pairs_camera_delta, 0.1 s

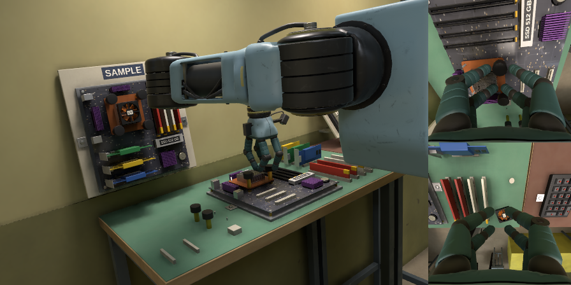R 428 -54 1040, 11 97 22, 81 -22 54, 16, tips 19 -16 131, 19 16 131, -19 16 131, -19 -17 131. L 131 62 919, 11 97 23, 48 15 -87, 27, tips 19 22 130, 19 -21 131, -19 -10 127, -19 10 127. Base. Camera 350, -11 -97 -22

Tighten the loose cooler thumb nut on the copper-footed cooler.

R: position x=+0 y=+0 z=+0 thumb thumb_x=+0 thumb_y=+0 thumb_z=+0 index index_x=+0 index_y=+1 index_z=+0 middle middle_x=+0 middle_y=+0 middle_z=+0 ring ring_x=+0 ring_y=+1 ring_z=+0 | L: position x=+8 y=+1 z=-8 rotation rx=-4.4 ry=-33.4 rz=-7.8 grip=+1 thumb thumb_x=+0 thumb_y=+0 thumb_z=+1 index index_x=+0 index_y=+0 index_z=+0 middle middle_x=+0 middle_y=-10 middle_z=+3 ring ring_x=+0 ring_y=+11 ring_z=+3 | base forward=+0 left=+0 turn_left=+0.0
